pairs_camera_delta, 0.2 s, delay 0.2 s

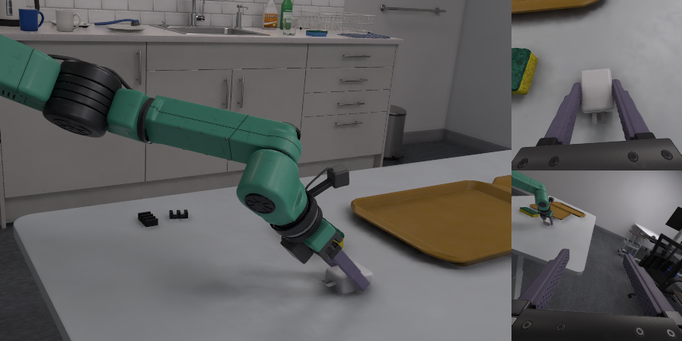R -271 94 216, 84 -4 53, 53 -2 -85, 80. L 141 156 886, 55 61 57, 51 29 -81, 44. Camera 426, 6 -95 -30

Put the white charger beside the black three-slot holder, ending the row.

R: position x=+0 y=+0 z=+0 rotation rx=+0.0 ry=+0.0 rz=-0.1 | L: position x=-1 y=-12 z=-3 rotation rx=+0.1 ry=-0.2 rz=+0.0 grip=-10
